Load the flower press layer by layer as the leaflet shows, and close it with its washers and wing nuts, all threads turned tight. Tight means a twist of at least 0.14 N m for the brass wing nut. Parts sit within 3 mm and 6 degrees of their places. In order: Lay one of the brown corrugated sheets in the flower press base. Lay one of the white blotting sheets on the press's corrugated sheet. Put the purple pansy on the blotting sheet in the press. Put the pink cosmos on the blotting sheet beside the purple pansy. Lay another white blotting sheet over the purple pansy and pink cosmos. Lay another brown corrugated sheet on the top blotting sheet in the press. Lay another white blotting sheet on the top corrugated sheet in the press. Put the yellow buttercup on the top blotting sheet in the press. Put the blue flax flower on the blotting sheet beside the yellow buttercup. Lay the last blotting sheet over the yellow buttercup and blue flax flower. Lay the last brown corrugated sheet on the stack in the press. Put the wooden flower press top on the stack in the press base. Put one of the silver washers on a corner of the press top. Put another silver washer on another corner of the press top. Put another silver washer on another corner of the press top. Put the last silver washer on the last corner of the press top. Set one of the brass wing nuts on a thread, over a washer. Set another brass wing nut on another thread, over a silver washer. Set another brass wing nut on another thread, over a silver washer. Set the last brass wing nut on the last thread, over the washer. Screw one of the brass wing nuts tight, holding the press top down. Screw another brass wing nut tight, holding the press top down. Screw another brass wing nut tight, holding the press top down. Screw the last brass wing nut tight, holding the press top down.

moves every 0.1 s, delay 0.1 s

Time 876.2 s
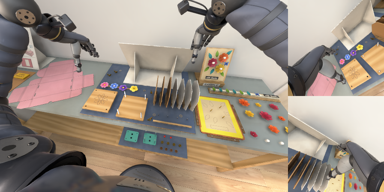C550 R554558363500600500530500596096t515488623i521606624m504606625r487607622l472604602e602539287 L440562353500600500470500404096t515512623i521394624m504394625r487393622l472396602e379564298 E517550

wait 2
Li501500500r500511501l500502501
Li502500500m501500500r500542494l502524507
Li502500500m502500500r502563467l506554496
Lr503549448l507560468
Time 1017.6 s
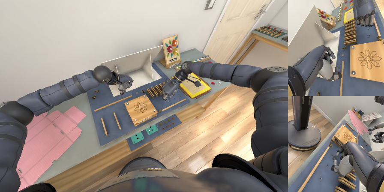C553 R537641350500600501415501448004t518532607i518559608m507544568r490541561l479540555e603561312 L474622355500600500447500415018t517476606i517430607m506456574r491460566l478461559e393578290 E492553

R458488461499504500500t500502498i501496498m500500499r500501499e497493503
R464490466500503500500t500504498i501495498m500500498r500501498l500500499e494493505
R476500477500502501500t500503498l500501499e493498505
R488509488t500502499i501496498l501500499
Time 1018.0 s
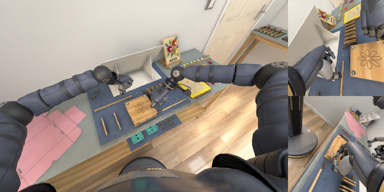C553 R519635334501600501412501452004t518533607i518559608m507544567r490542560l478540554e602557313 L474622354500600500446500416018t517476606i517430607m506456574r491460566l478461559e393578290 E492553

R496509496m500500501r500500501l501500500
hold
Rl500500501
hold
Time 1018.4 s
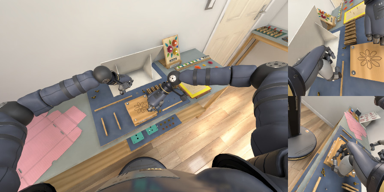C553 R515638330500600500412500453004t518532607i519559608m507544567r490542560l479541554e601558314 L474622354500600500446500416018t517476606i517430607m506456574r491460566l478461559e393578290 E492553

hold
hold
R499504501
R497507502
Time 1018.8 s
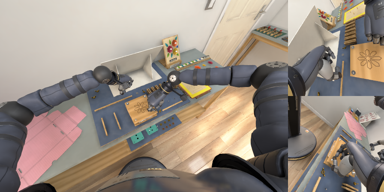C553 R516638331500600500412500453004t518532607i519559608m507544567r490542560l478541554e601558314 L474622354500600500446500416018t517476606i517430607m506456574r491460566l478461559e393578290 E492553

R497508501
R499507500
R500508500
R501509500
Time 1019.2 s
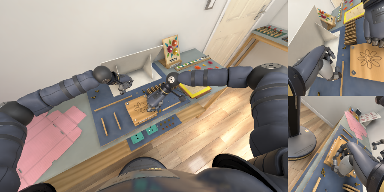C553 R515641331500600500412500453004t518532607i519559608m507544567r490542560l478541554e599560315 L474622354500600500446500416018t517476606i517430607m506456574r491460566l478461559e393578290 E492553

R500506500
hold
hold
hold
